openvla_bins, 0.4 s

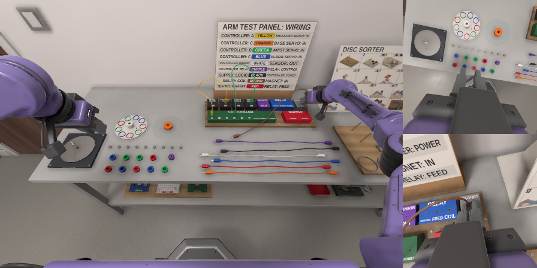R 501 -162 802, 1 -5 100, 100 1 -1, 11. L -291 -15 458, 0 28 96, 100 1 0, 21. Head 0 52. Camera 595, 0 -62 -78

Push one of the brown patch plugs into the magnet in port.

128 132 133 128 128 128 0 128 128 128 128 128 128 57 128 128
